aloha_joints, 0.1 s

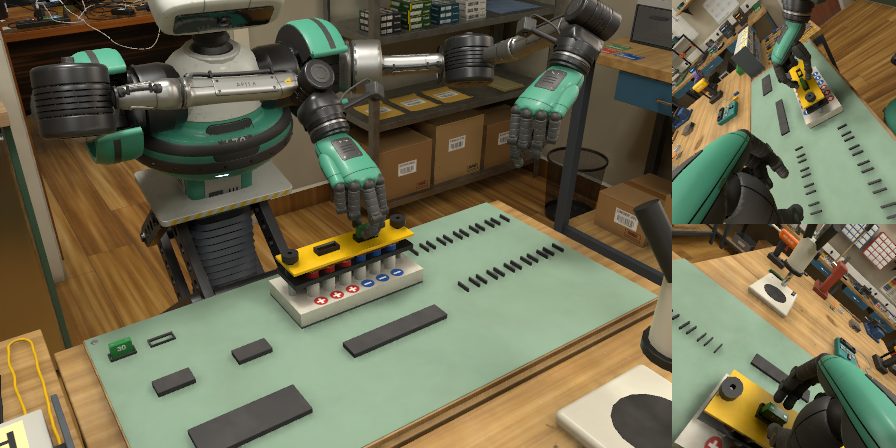R joints 122 18 -96 110 68 -84 94, 478 63 996, 7 1 -100, 100 2 7, 22, tips 15 28 124, 22 65 125, 6 65 125, -10 41 63, -22 40 56. L joints 100 62 -62 74 116 -98 -58, 529 334 1063, 0 0 -100, -20 98 0, 19, tips 15 -23 124, 15 -70 125, 6 -43 75, -10 -40 66, -21 -39 60. Torso joints 197. Base. Camera 1207 -392 1475, -76 43 -49, 50 87 -3
[1.737, 1.076, -1.090, 1.297, 2.025, -1.710, -1.004, 0.20, 0.015, -0.023, 0.124, 0.015, -0.070, 0.125, 0.006, -0.043, 0.075, -0.010, -0.040, 0.066, -0.021, -0.039, 0.060, 2.124, 0.310, -1.684, 1.915, 1.188, -1.466, 1.633, 0.23, 0.015, 0.028, 0.124, 0.022, 0.065, 0.125, 0.006, 0.065, 0.125, -0.010, 0.041, 0.063, -0.022, 0.040, 0.056, 0.197, 0.000, 0.000, 0.000]

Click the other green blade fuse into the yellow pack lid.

[1.737, 1.077, -1.090, 1.301, 2.024, -1.709, -1.001, 0.20, 0.015, -0.023, 0.125, 0.015, -0.071, 0.126, 0.006, -0.043, 0.075, -0.010, -0.040, 0.067, -0.021, -0.039, 0.059, 2.140, 0.398, -1.664, 1.976, 1.206, -1.475, 1.599, 0.23, 0.015, 0.028, 0.124, 0.024, 0.065, 0.125, 0.006, 0.065, 0.125, -0.010, 0.041, 0.065, -0.021, 0.039, 0.058, 0.197, 0.000, 0.000, 0.000]
